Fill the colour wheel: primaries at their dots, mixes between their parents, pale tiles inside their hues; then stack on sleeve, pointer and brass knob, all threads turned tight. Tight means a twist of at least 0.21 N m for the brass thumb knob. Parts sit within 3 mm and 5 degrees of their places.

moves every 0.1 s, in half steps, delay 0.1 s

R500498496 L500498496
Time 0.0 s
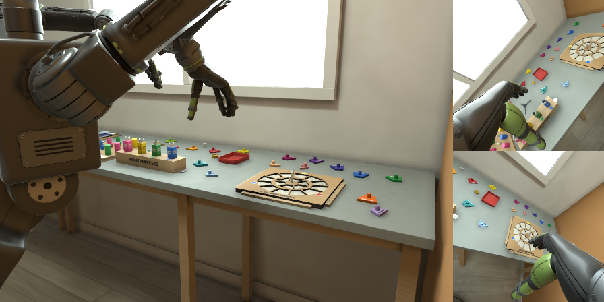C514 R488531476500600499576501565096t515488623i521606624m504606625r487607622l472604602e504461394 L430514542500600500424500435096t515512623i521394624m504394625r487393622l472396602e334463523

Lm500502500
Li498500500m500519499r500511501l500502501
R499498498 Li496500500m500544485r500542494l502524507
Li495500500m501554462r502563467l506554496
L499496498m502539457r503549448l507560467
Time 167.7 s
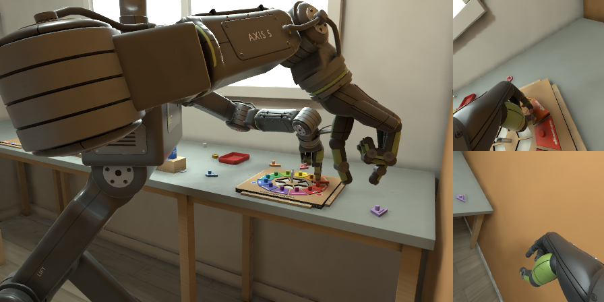C514 R548540368500600500600500499013t515527624i515567625m507544574r490540566l478539560e470505315 L574585512511599501468505405001t515466624i516443626m507456567r490459560l479459554e512543546

L491502501
L497502502501500506500
L501504502501500513500
L504504500501500513500
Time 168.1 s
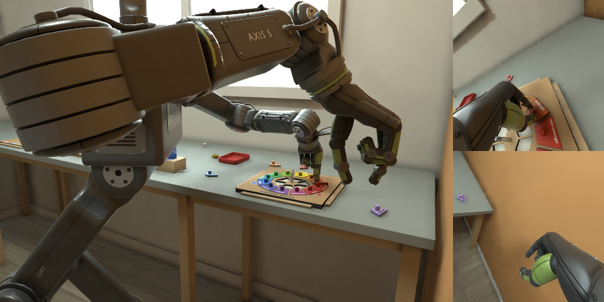C514 R548540368500600500600500499013t515527624i515567625m507544574r490540566l478539560e470505315 L573586512509600502468505405001t515466624i516443626m507456567r490459560l479459554e511543546

L503502501500500507500
L501500502499500503500
hold
L498498501
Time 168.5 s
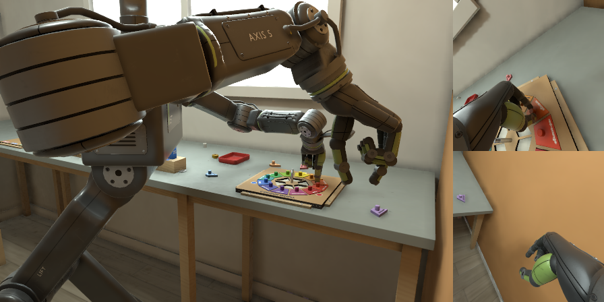C514 R548540368500600500600500499013t515527624i515567625m507544574r490540566l478539560e470505315 L574587512502600502468503405001t516466624i516443626m507456567r490459560l479459554e513543544

hold
hold
Lt500498499i500502499
L498498501500498500500t499500500i500501500
Lt500502500i500498500
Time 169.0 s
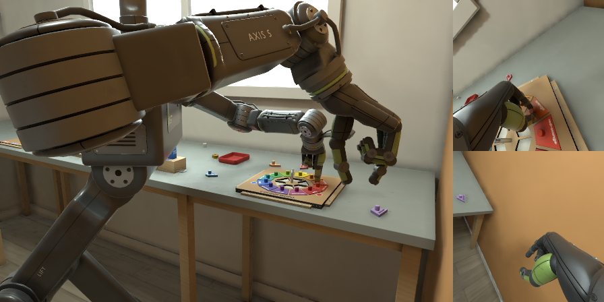C514 R548540368500600500600500499013t515527624i515567625m507544574r490540566l478539560e470505315 L574587512502600502468502405002t515466624i516443626m507456567r490459560l479459554e513543544

L498494501t501504500i500496500
L498474501500502500500t500505500i499493500m500500502r500500502l500501501
L501452497500504500500t500502500i499494500m500501503r500501503l500501502e513462511
L508444481500514500500i499497500m500501504r500501504l501502503e525442506
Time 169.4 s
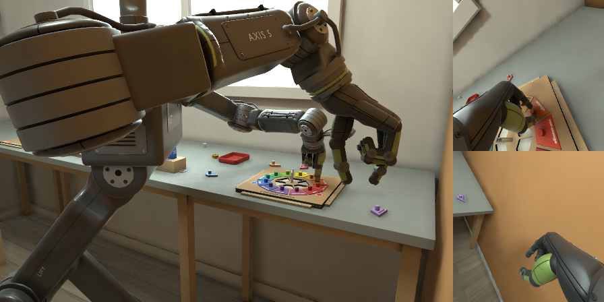C514 R548540368500600500600500499013t515527624i515567625m507544574r490540566l478539560e470505315 L574585512502600502468503405008t516470624i516439626m507456568r490459560l479460554e513542543

L518452459498526501500t500502500i500497500m500501503r500501503e529444494
L532472429498542501500i500498500m500500502r500500502l500500502e533462473
L546490405498556501500m500499502r500500502e534478456
L553496389498564501500l500500501
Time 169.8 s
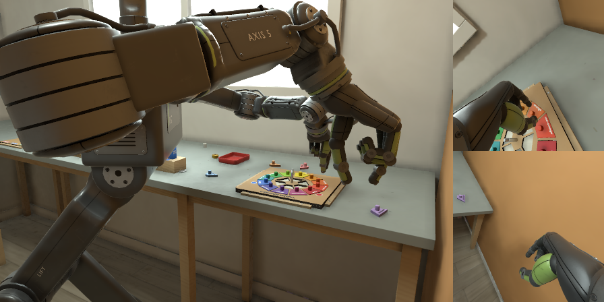C514 R548540368500600500600500499013t515527624i515567625m507544574r490540566l478539560e470505315 L578576503502600501450502413011t515472624i516434626m507457572r490460564l479462558e519531542

L555496386498566501500m499499502l500500501
L554498388500566500500
L551498395500562500500
L542500410497552499500
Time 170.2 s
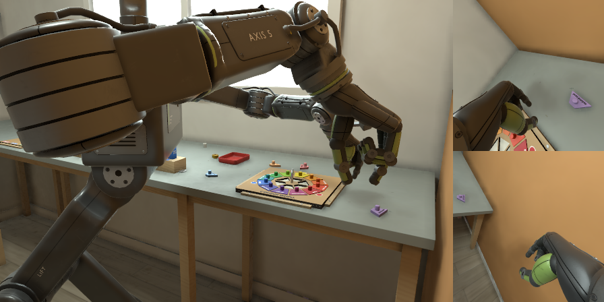C514 R548540368500600500600500499013t515527624i515567625m507544574r490540566l478539560e470505315 L590576478500600500416500446013t515473624i516434626m506456574r490460566l478461559e526529529

L535504426497544499500e516492456
L524518451499532498500
L516530467499520498500
L507528484499510498500
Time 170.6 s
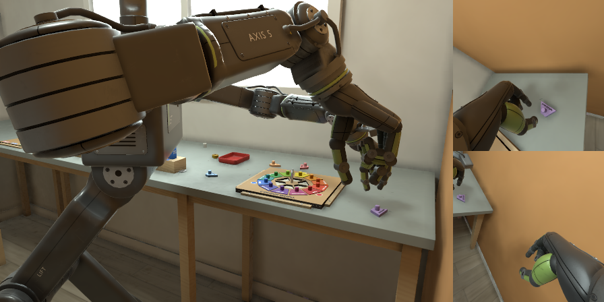C514 R548540368500600500600500499013t515527624i515567625m507544574r490540566l478539560e470505315 L598578462500600500403500476013t515473624i516434626m506456574r490460566l478461559e530528520

L501516497
L498506501
L498500501498500501500
hold
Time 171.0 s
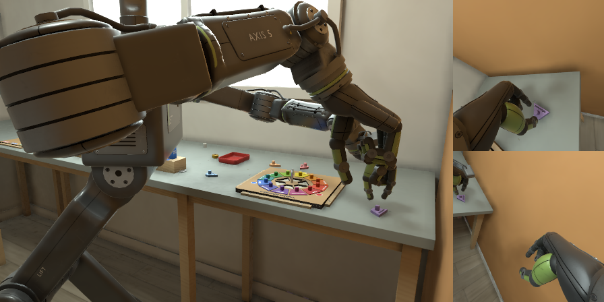C514 R548540368500600500600500499013t515527624i515567625m507544574r490540566l478539560e470505315 L600582460500600500402500481013t515473624i516434626m506456574r490460566l478461559e529530518

hold
hold
hold
hold
hold
hold
L498498504
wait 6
L500506504
